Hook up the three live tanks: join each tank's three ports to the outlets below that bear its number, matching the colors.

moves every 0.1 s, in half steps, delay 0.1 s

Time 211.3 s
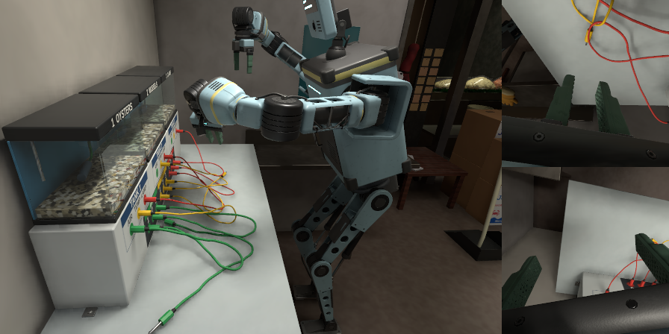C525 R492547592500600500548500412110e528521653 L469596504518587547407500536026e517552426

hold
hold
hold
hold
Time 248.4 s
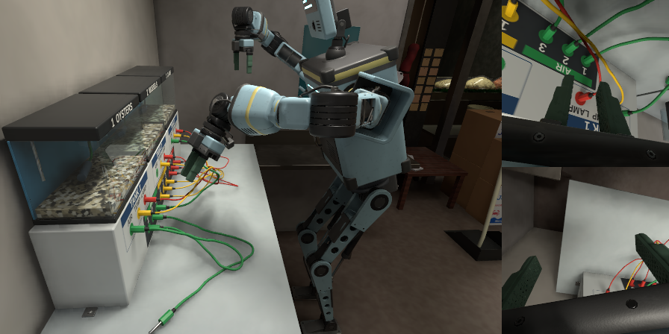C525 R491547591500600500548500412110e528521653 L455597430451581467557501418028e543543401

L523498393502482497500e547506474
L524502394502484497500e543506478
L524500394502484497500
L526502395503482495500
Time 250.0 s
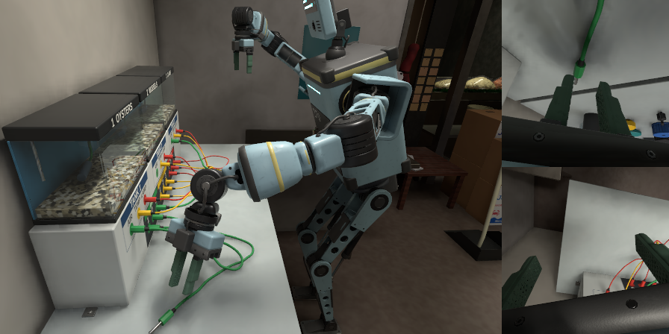C525 R491547591500600500548500412110e528521653 L462623360473587458584500445028e551555396

L492510493
L483524486
L475538479
L473544475499500502500
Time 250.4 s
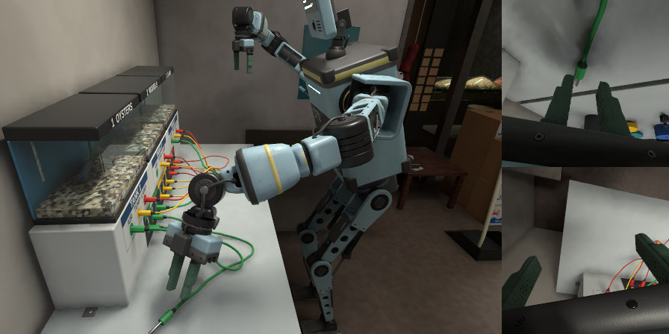C525 R492547591500600500548500412110e528521653 L461625359473587458584500445028e548556397

L480542479
L488532484500500500497
L494520490
L496510495
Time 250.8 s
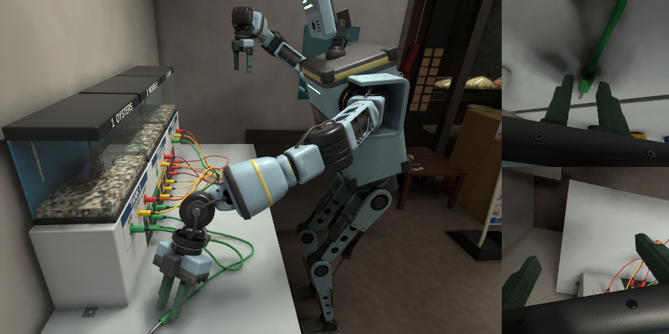C525 R491547591500600500548500412110e528521653 L456634354473587458584500445027e540563403

hold
hold
L502500501500500500476
hold
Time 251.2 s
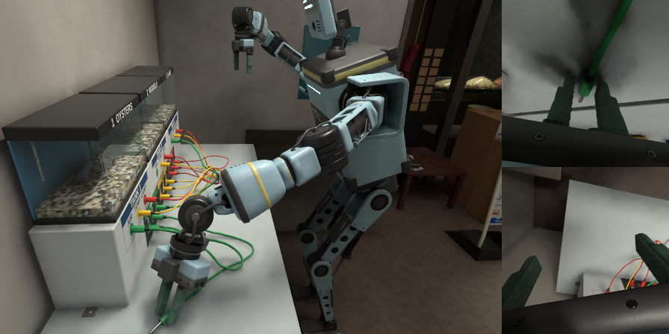C525 R491547591500600500548500412110e528521653 L455635354473587458584500445018e539564404

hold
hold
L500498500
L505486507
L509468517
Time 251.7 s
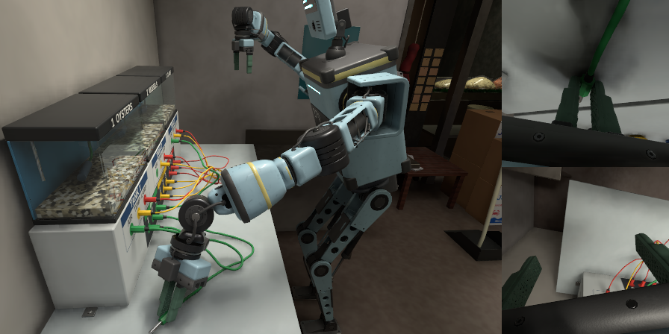C525 R491547591500600500548500412110e528521653 L456635354473587458584500445014e539564404

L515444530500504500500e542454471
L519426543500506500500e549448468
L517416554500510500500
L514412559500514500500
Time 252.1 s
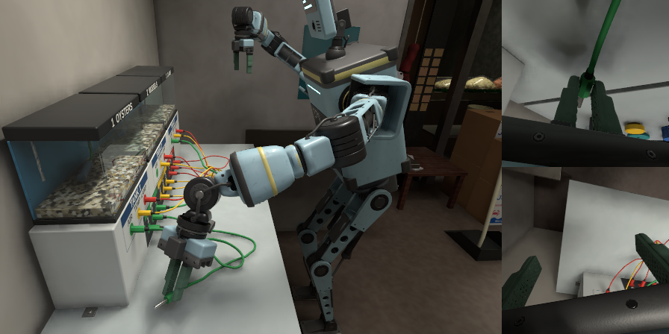C525 R491547591500600500548500412110e528521653 L459624360471586459582500443016e547555398

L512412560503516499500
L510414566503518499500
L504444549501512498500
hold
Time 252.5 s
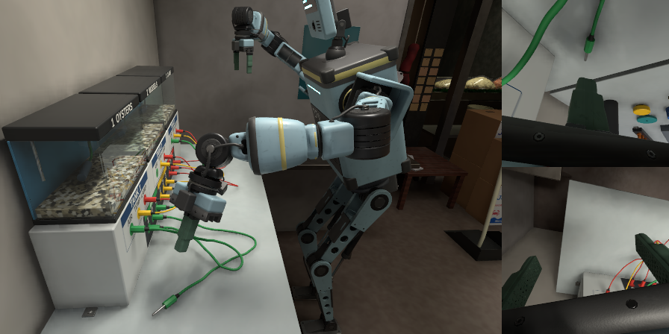C525 R491547591500600500548500412110e528521653 L462605373466586463575501434000e557549393

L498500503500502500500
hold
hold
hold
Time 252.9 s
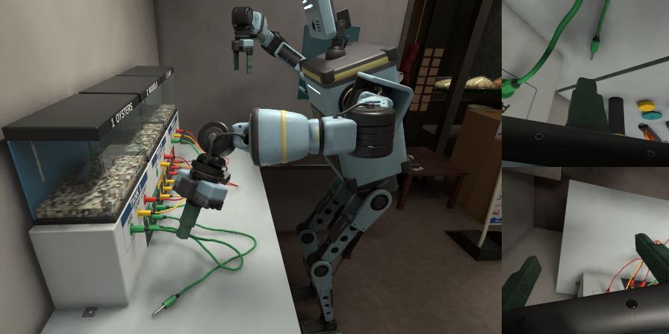C525 R491547591500600500548500412110e528521653 L462602376466586463573500432000e558549393

L501512498500498500510
L504526493500496500518
L507546488500494500500
L507560483500492500509
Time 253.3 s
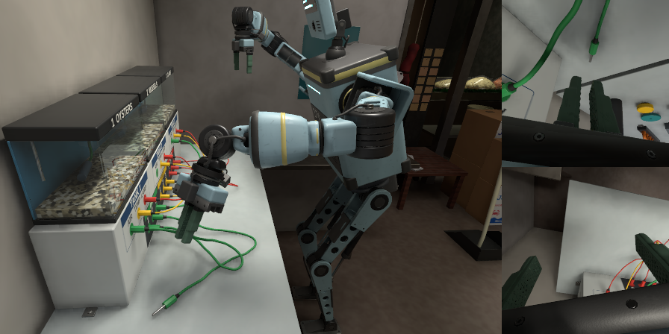C525 R491547591500600500548500412110e528521653 L462605375466586463574500433018e558549393

L504566481500494500500
L502562480500494500500
L498548483
L495532488500498500500
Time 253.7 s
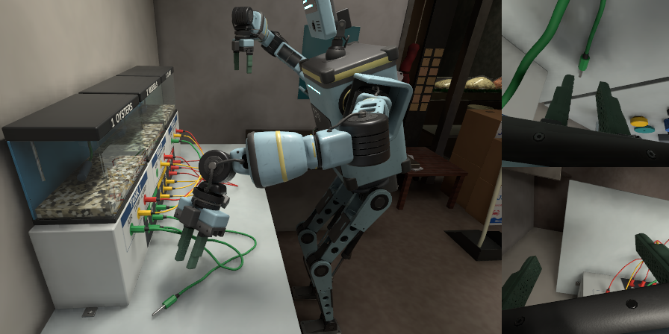C525 R491547591500600500548500412110e528521653 L463618371468586461578500437027e556553394

L496514495
hold
hold
L492512493
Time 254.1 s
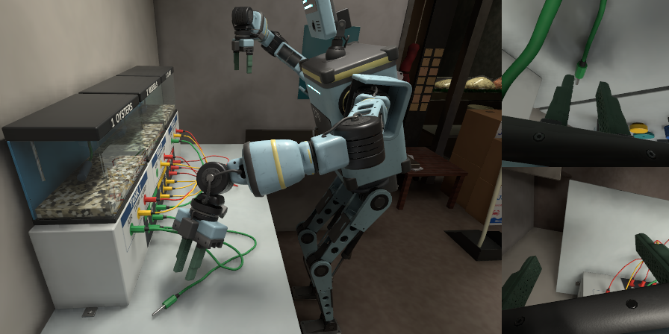C525 R491547591500600500548500412110e528521653 L462623370469587461578500438027e554555394

L483524486
L475538479e459510518
L471544474
L478542478
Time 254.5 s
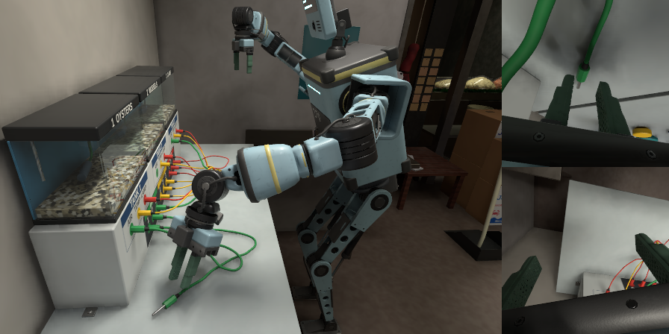C525 R491547591500600500548500412110e528521653 L459628367469587461578500438027e550556397

L486536485500500500497
L492520491
L496508495
hold
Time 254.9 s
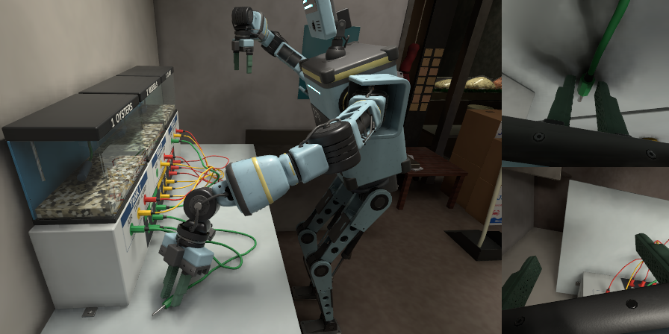C525 R491547591500600500548500412110e528521653 L455635363469587461578500437024e543561400

hold
L500500500500500500476
hold
hold
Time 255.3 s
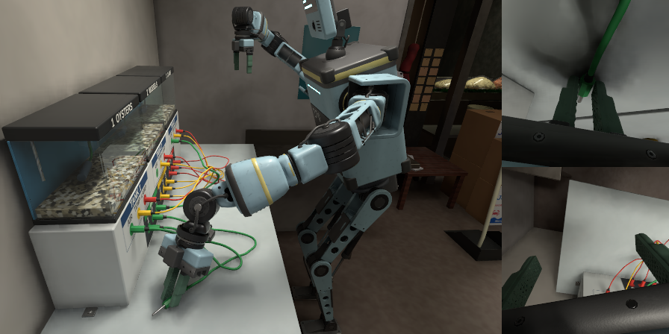C525 R491547591500600500548500412110e528521653 L455635363469587461578500438015e543561401

hold
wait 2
L505486507
L510468515
L518444522498502499500
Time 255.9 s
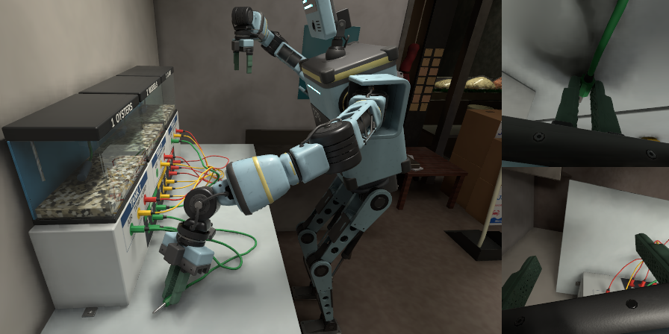C525 R491547591500600500548500412110e528521653 L456633364469587461578500438014e544560400

L522426529
L522412534501504498500
L522406534503506499500e543464481
L520402537503510499500
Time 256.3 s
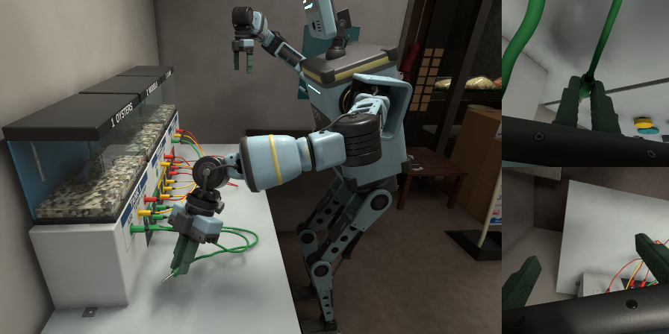C525 R491547591500600500548500412110e528521653 L461616370468587462576500435014e553554395

L516410544501512498500
L504432565501516498500
L491456587501522498500
L481480600501526498500e487484506
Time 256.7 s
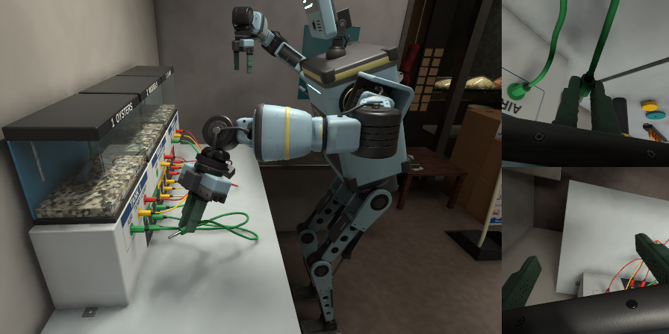C525 R491547591500600500548500412110e528521653 L463598385463587467567500426014e560548393

L475494603501528498500
L474498605503530499500
L476504606503530499500
L475500608501528498500
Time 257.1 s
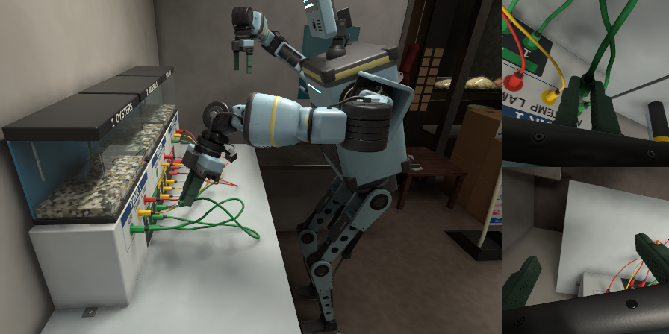C525 R491547591500600500548500412110e528521653 L458597405458587475552500414014e556546394

L475500608501528498500e457488522
L474502605501528498500e455486525
L474504605501530498500e454492527
L474508605501530498500e452496530
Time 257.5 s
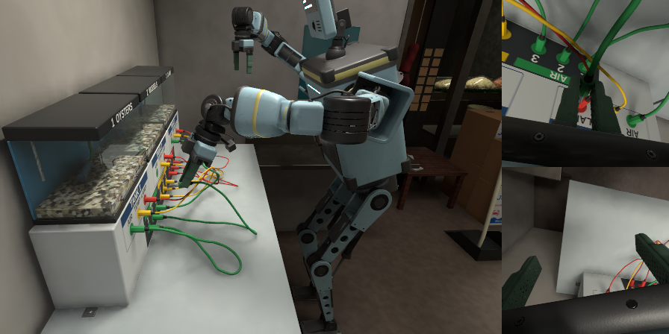C525 R491547591500600500548500412110e528521653 L453598429455588484532499405014e547544399

L474514601501528498500e449496536
L471514594503524499500
L475520580501520498500
L477524551500514500500
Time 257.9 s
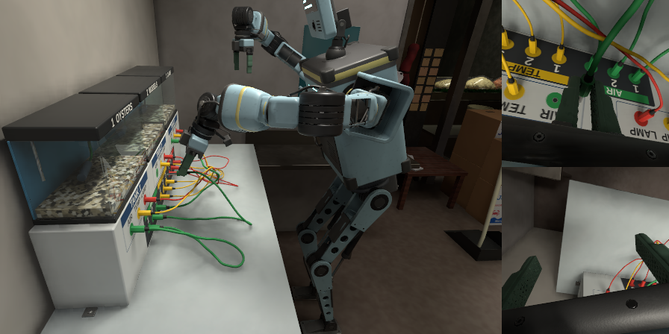C525 R491547591500600500548500412110e528521653 L447601450454589494513500401014e536543406

L483524522500508500500
L490516506
L497506501
hold
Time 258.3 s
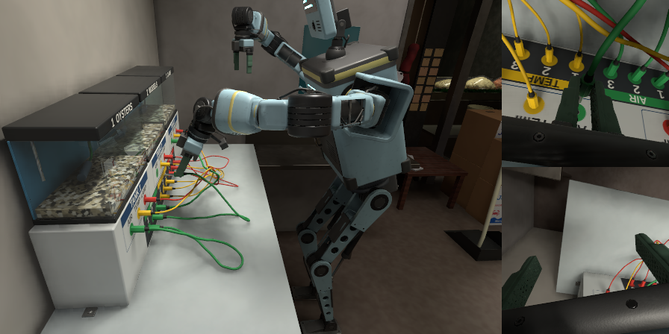C525 R491547591500600500548500412110e528521653 L444605455454589496507500400014e531546411

hold
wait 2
L494494499
L485488498
L482490499502500501500
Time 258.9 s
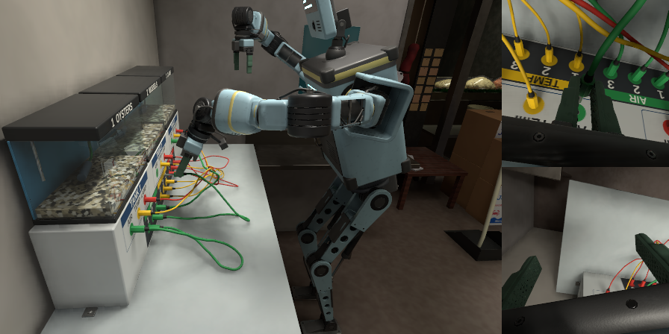C525 R491547591500600500548500412110e528521653 L444604455454589496508500400014e530546411

L482494499
L482498499
L482498499
L480500498
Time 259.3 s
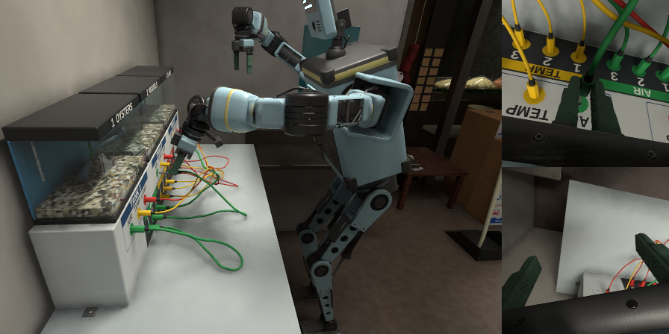C525 R491547591500600500548500412110e528521653 L440603455454588497508500400014e529546413

L478500499e487494515
L478500499
L476498498
L470498496
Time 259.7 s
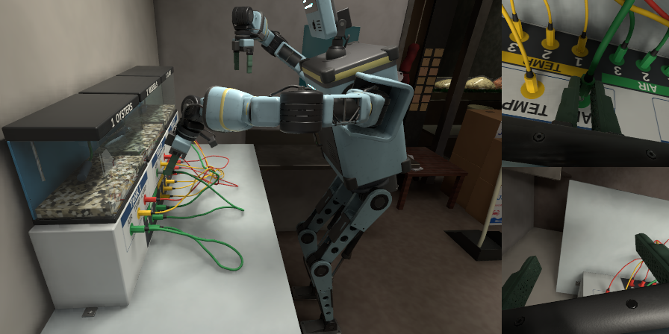C525 R492547591500600500548500412110e528521653 L436603454454589497508500400014e526545415

L465498496
L463498497
L455498495
L461498496
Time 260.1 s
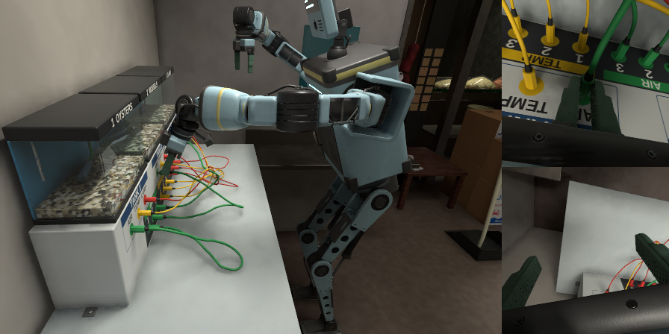C525 R493546591500600500548500412110e528521653 L433603454456590497507500400014e524546419

L476498498
L489498498
L504498500
L508496502
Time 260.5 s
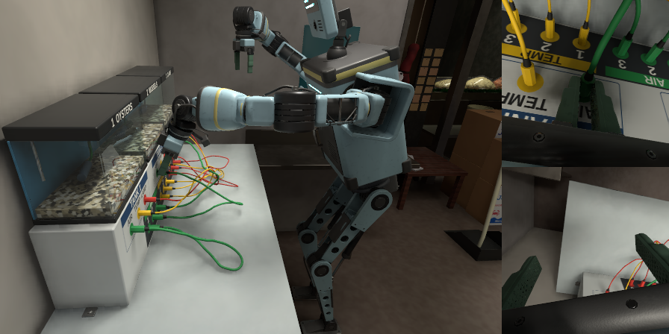C525 R492547591500600500548500412110e528521653 L432603454455589497507500400014e524546418

hold
hold
L503498502500500500513
L502494501
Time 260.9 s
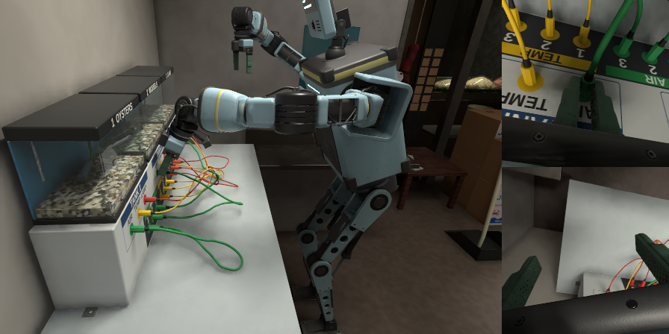C525 R491547591500600500547500412110e528521653 L432603454453588497507500400015e524546417

L507482500
L513468501
L526442503e518470485
L535418504500500500508e523456483
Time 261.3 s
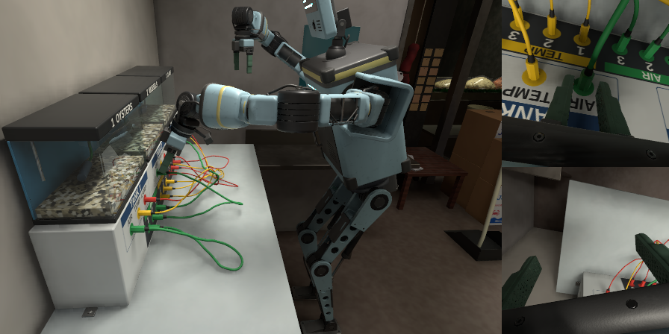C525 R491547591500600500548500412110e528521653 L434598454453588497507500400027e527543416

L540404502501500498500e525456484
L544404504500500496514e527460485
L558414508502502489500e526462487
L575430513501506482515e527466485
